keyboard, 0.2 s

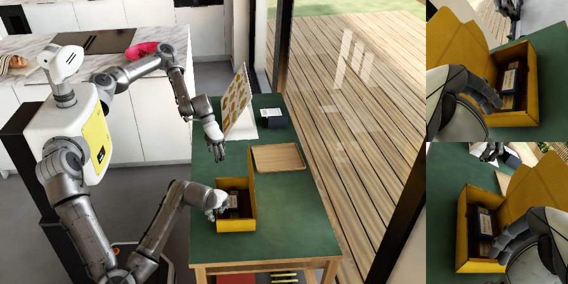R -41 980 825, 0 100 0, 49 0 87, 30, tips 15 28 134, 26 73 135, 6 74 135, -11 43 71. L -45 980 1166, 0 100 0, -52 0 86, 60, tips 12 -13 134, 26 -89 135, 6 -89 135, -11 -43 71. Base. Camera 1967, -3 61 79, 100 5 0

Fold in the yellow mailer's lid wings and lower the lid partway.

R> d7 r3 s1 i1 q4 l1 z3 thumb 0 -2 0 index 0 2 0 middle 0 2 0 L> d8 r3 k1 e3 l1 x3 thumb 1 -2 0 index 0 2 0 middle -1 2 1
